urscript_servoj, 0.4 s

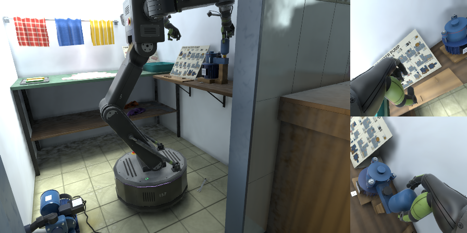R joints 97 27 -95 86 84 -54 20, 568 -26 1046, 1 -1 -100, 74 67 0, 69, tips 15 5 125, 23 89 126, 6 89 125, -10 40 66, -21 39 59. L joints 57 98 -46 142 70 -73 59, 346 339 1064, 0 0 -100, -99 -15 0, 20, tips 17 -23 106, 17 -71 107, 6 -44 74, -9 -40 66, -22 -39 60. Torso joints 455. Base. Camera -316 -1296 1027, 35 88 -32, 93 -38 -3
servoj([1.6916, 0.4767, -1.6575, 1.5070, 1.4583, -0.9350, 0.3555]) # right
rq_move(72) # right
set_thumb([0.015, 0.005, 0.125]) # right
set_index([0.023, 0.089, 0.126]) # right
set_middle([0.006, 0.089, 0.125]) # right
set_ring([-0.010, 0.040, 0.066]) # right
set_little([-0.021, 0.039, 0.059]) # right
servoj([0.9865, 1.7056, -0.8060, 2.4863, 1.2132, -1.2680, 1.0363]) # left
rq_move(202) # left
set_thumb([0.017, -0.023, 0.106]) # left
set_index([0.017, -0.071, 0.107]) # left
set_middle([0.006, -0.044, 0.074]) # left
set_ring([-0.009, -0.040, 0.066]) # left
set_little([-0.022, -0.039, 0.060]) # left
set_torso([0.455])
set_base([0.000, 0.000, 0.0000])

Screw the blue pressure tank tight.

servoj([1.5110, 0.3659, -1.3574, 1.1450, 1.8430, -1.2194, -0.7178]) # right
rq_move(78) # right
set_thumb([0.015, 0.008, 0.125]) # right
set_index([0.024, 0.086, 0.126]) # right
set_middle([0.006, 0.086, 0.125]) # right
set_ring([-0.010, 0.040, 0.065]) # right
servoj([0.9827, 1.7073, -0.8115, 2.4871, 1.2062, -1.2617, 1.0389]) # left
set_torso([0.457])
set_base([0.000, 0.000, 0.0001])
